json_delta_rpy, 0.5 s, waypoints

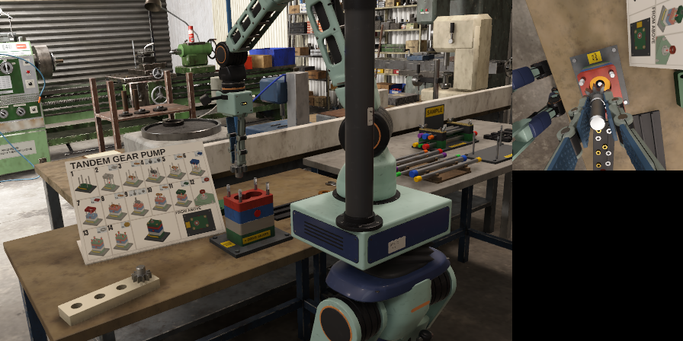R 432 83 264, 0 0 -100, 100 0 0, 21. Base. Camera -723 800 608, 80 -54 -27, -57 -82 -5

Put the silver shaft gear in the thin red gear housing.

{"arm": {"position": {"x": 2.2, "y": -8.1, "z": -63.7}, "rotation": {"roll": -0.1, "pitch": -0.1, "yaw": 0.0}, "grip": 0.08}, "base": {"forward": 0.1, "left": 0.7, "turn_left": 0.0}}
